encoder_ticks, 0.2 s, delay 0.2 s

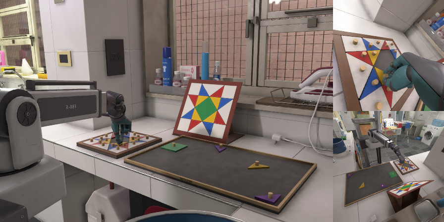R joints -5 83 28 13 -48 -22, 651 97 901, 0 0 -100, 93 36 0, 4, tips 15 39 122, 24 60 122, 7 55 122, -8 30 71, -17 31 64. Torso joints 666. Base. Camera -388 -659 1307, 87 44 -21, 44 -90 -3
1993,2990,28,2198,1507,1797,4,15,39,122,24,60,122,7,55,122,-8,30,71,-17,31,64,666,0,0,2048

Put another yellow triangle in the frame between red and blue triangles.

1995,2986,27,2199,1510,1794,3,16,39,122,24,60,122,7,55,122,-8,30,71,-17,31,65,666,0,0,2048
